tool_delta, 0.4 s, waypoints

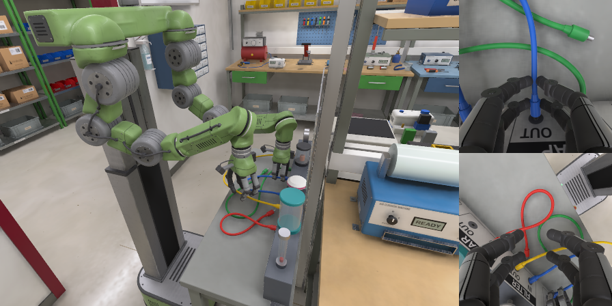R 18 530 622, 0 100 0, -58 0 82, 31, tips 19 -23 146, 18 24 146, -18 24 146, -18 -24 146. L 190 638 838, -1 100 0, 41 0 91, 3, tips 19 8 147, 18 -11 148, -18 -13 146, -18 13 146. Base. Camera 681, -2 52 85, 100 5 0

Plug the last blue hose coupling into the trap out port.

R500500500500500500499t500499500i500500500m500500500r500500500 L485502496500500500497t500460468i500553451m500552455r500449456 B500500500
